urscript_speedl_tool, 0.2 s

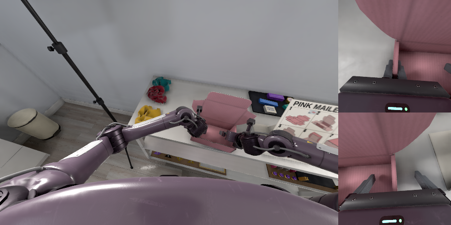R 350 586 260, 18 83 53, 95 -1 -31, 110. L 151 588 326, 18 84 51, 94 0 -33, 10. Base. Head 0 54. Camera 612, 0 81 58, 100 0 0

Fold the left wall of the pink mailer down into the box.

speedl(in_tool([0.000, 0.000, 0.000, 0.00, 0.00, 0.00]), a=5) # right
rq_move(0) # right
speedl(in_tool([0.001, 0.003, 0.002, -0.02, 0.04, -0.01]), a=5) # left
rq_move(236) # left
set_base([0.000, 0.000, 0.00])
set_head([0.00, 0.00])
